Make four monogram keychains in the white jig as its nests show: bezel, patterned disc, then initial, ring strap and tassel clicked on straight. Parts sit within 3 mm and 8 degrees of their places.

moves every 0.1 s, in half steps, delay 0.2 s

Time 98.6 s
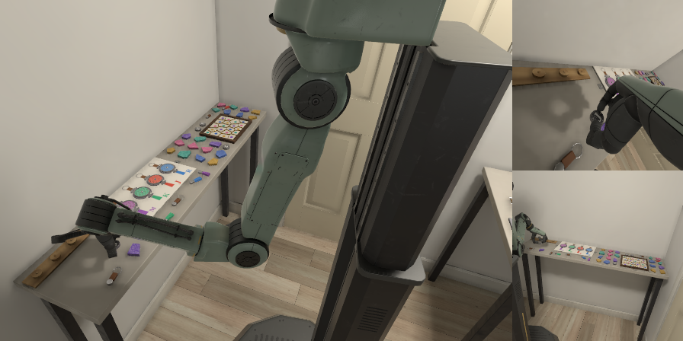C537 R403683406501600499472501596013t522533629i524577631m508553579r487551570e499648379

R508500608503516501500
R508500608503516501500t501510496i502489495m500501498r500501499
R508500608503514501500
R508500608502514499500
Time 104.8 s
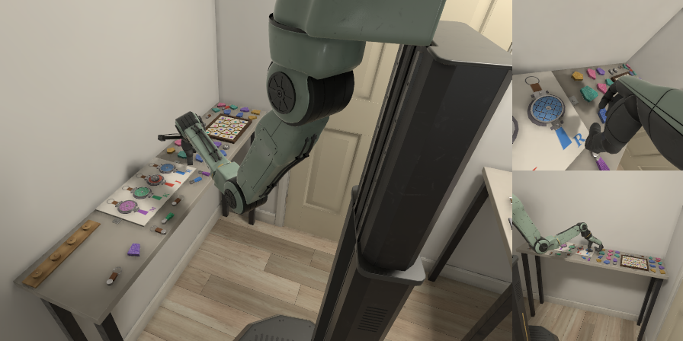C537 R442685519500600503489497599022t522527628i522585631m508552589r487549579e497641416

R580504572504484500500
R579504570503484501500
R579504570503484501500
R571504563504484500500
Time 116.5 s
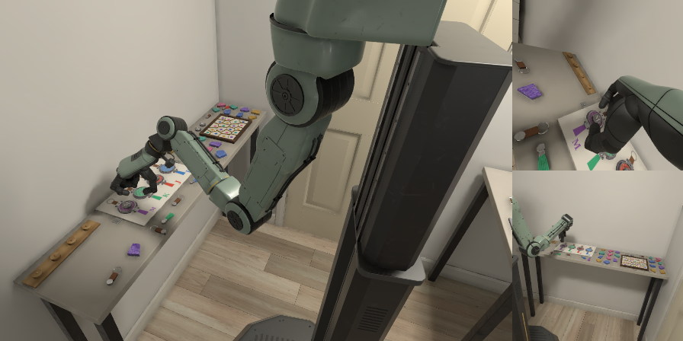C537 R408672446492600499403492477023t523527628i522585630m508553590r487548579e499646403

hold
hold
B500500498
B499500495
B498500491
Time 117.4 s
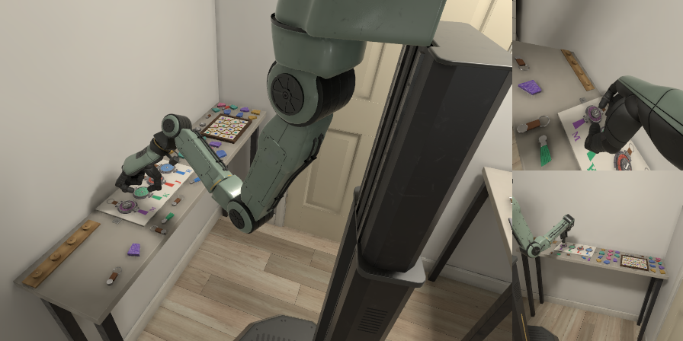C537 R412672450493600499402493480023t523527628i522585630m508553590r487548579e500646404

B496500473
R501500502 B495500469
B494500466
B494500462
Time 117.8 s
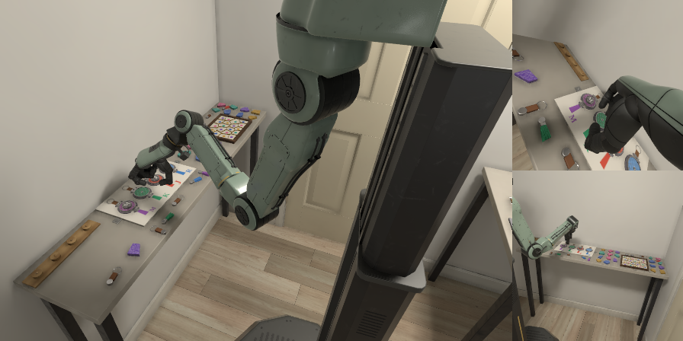C537 R419672460493600499401493488023t523527628i522585630m508553590r487548579e504646407

B493500459
B492500456
B492500453
B492500450
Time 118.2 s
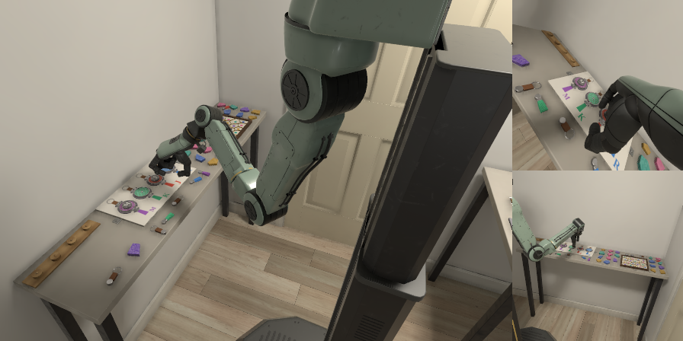C537 R433672473493600500400493500023t523527628i522585630m508553590r487548579e510646410

B491500447
B490501445
B490501442
B490501440
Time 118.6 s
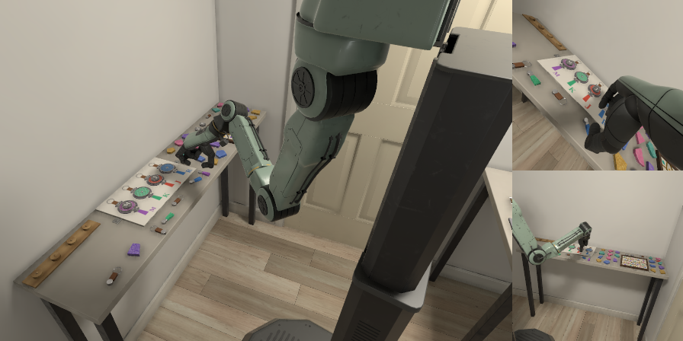C537 R453672488493600501401493515023t523527628i522585630m508553590r487548579e520646414

B490501439
R500500500 B490501437
B489501435
B488501434
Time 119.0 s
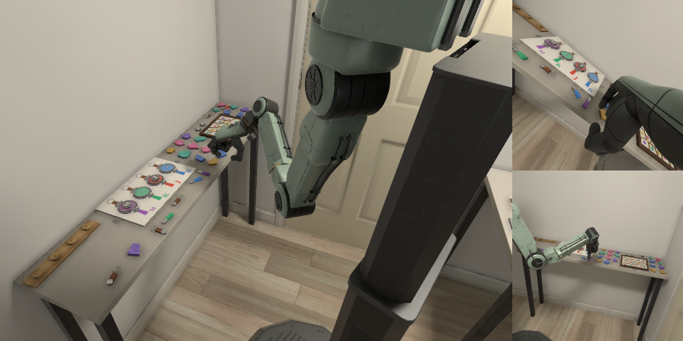C537 R480672502493600502406493533023t523527628i522585630m508553590r487548579e531646416

R502498499 B488501433
B489501432
R500500500 B489501430
B488501429
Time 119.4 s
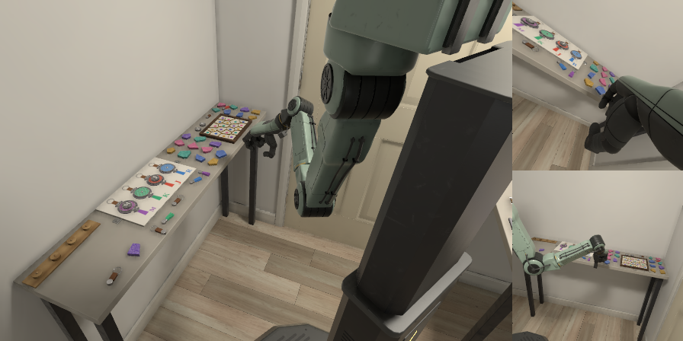C537 R512672510494600504415493552023t523527628i522585630m508553590r487548579e544646416

B488501429
B488501429
B488501429
B488501428
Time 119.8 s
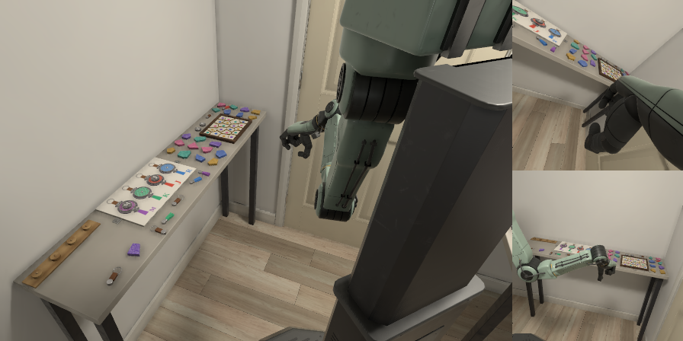C537 R543672512494600505426493567023t523527628i522585630m508553590r487548579e558646413

B488501429
R500500500 B488501430
B488501430
B488501431
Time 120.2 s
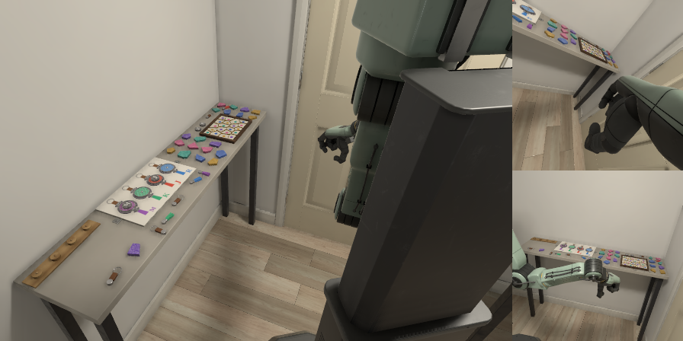C537 R578672508496600506442493581023t523527628i522585630m508553590r487548579e571646407

B489501432
B489501433
B489501435
B489501437
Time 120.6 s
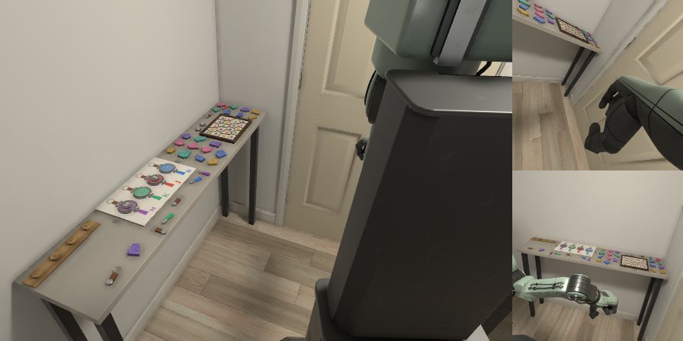C537 R613672494497600507463493593023t523527628i522585630m508553590r487548579e582646399

B490501438
B490501440
B490501442
R498500501 B491501445
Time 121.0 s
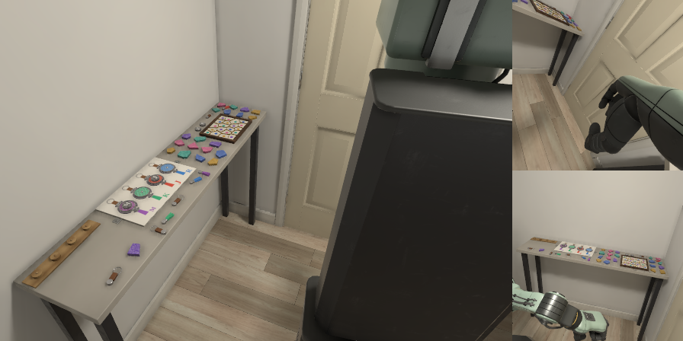C537 R639672476498600507482493598023t523527628i522585630m508553590r487548579e590646390

B492501448
B492501450
B492501452
B492501455
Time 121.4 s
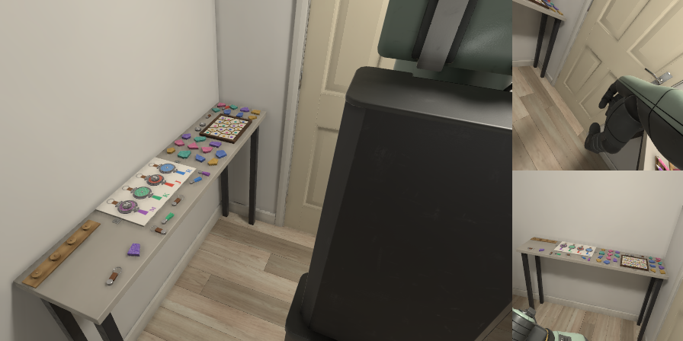C537 R659672458500600507499493600023t523527628i522585630m508553590r487548579e596646380

B493501459
B494501462
B494501465
R499500503 B495501468
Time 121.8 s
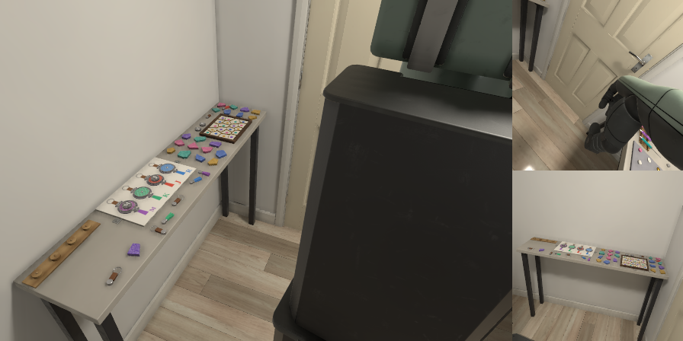C537 R672672440501600507512493599023t523527628i522585630m508553590r487548579e599646372

B496501472
B496501475
B496501478
B497501482
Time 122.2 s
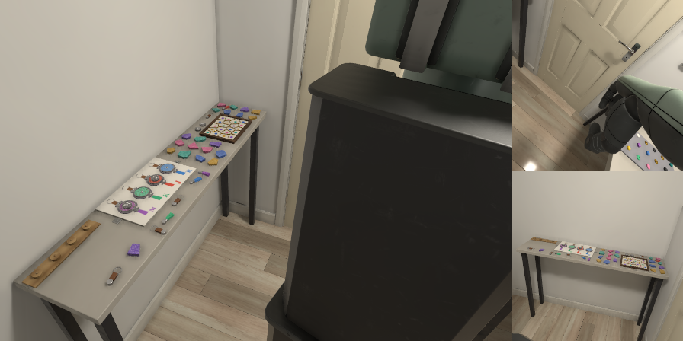C537 R679672428501600507521493597023t523527628i522585630m508553590r487548579e601646366

R498500501 B498501486
B499501490
B499501493
hold
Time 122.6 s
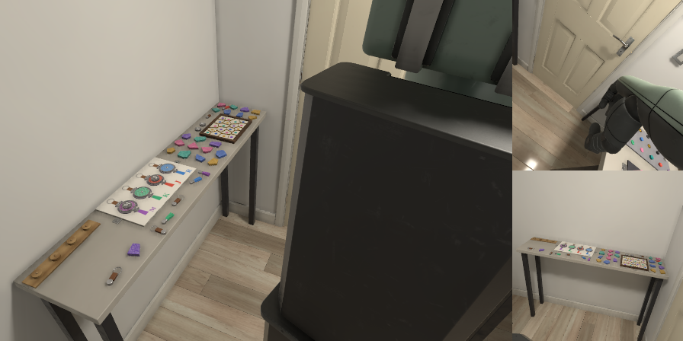C537 R683672420502600507526493596023t523527628i522585630m508553590r487548579e601646362

B502501501
B505501507
B509501512
B513501517
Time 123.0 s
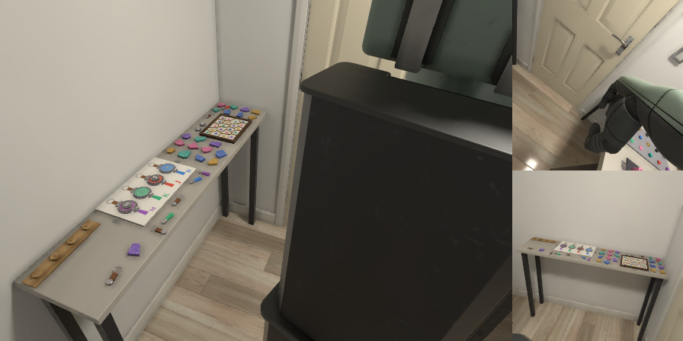C537 R683672421502600507526492596023t523527628i522585630m508553590r487548579e601646362

B517501520
B520501524
R501500502 B523501528
R499500503 B526501533
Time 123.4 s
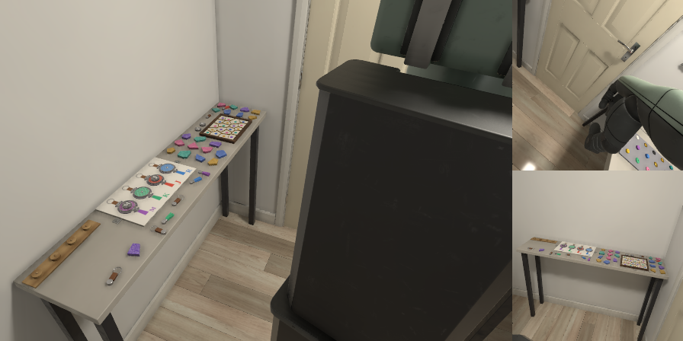C537 R681672434501600507519493598023t523527628i522585630m508553590r487548579e603646369

B530501536
B533501540
B535501545
B537502549
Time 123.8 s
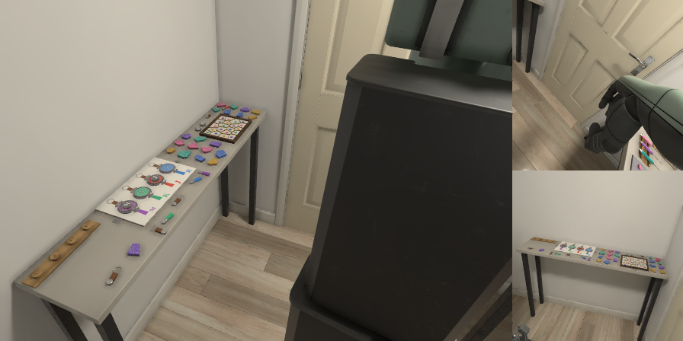C537 R674672459500600507507493599023t523527628i522585630m508553590r487548579e606646383

B539502553
R499500503 B541502555
B543502558
B545502561
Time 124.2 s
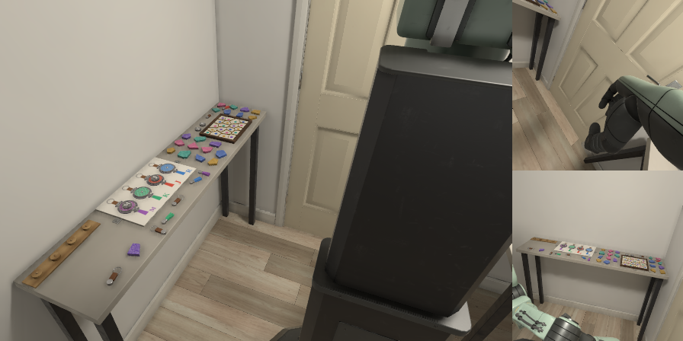C537 R661672491499600507490493599023t523527628i522585630m508553590r487548579e607646404

R498500501 B546502563
B546502566
R497500499500498500500 B546502567
B547502568
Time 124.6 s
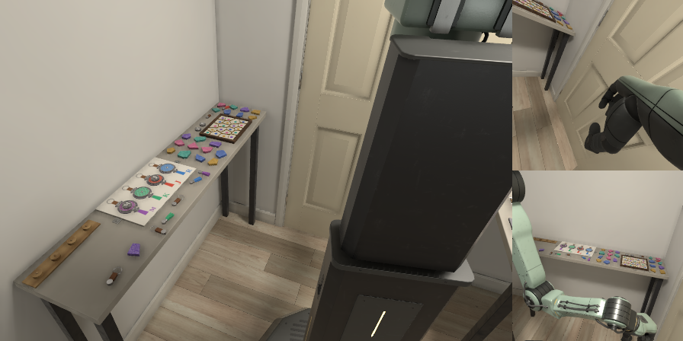C537 R640672526498600507471493595023t523527628i522585630m508553590r487548579e603646430

B547503568
B546503568
R498500501 B545503566
B544502564
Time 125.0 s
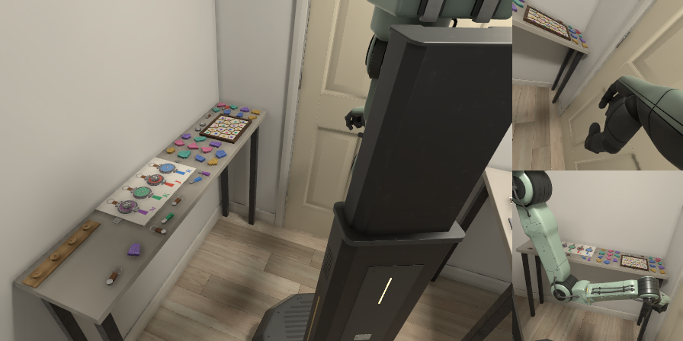C537 R609672557496600506450493586023t523527628i522585630m508553590r487548579e594646455

B543502562
B542502561
B540502559
B537502555
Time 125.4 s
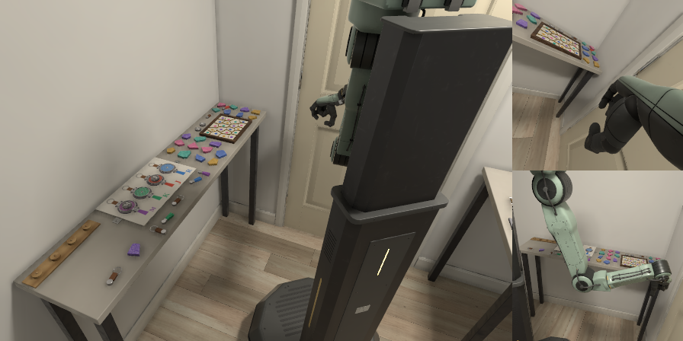C537 R576672579495600505434493575023t523527628i522585630m508553590r487548579e581646476

B535502551
R501498497 B532502546
B529502542
B526501537
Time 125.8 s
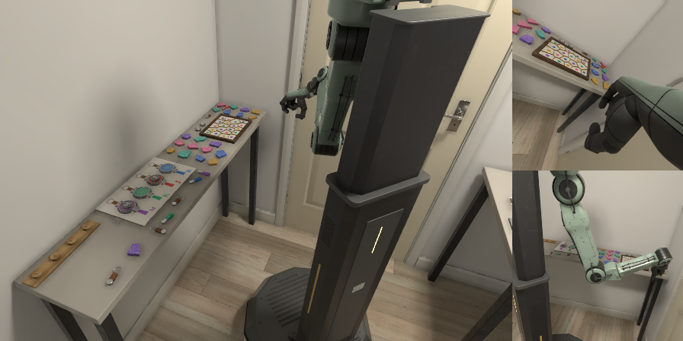C537 R545672592494600504423493563023t523527628i522585630m508553590r487548579e566646492

B523501531
R502498499 B519501528
B515501523
B512501518
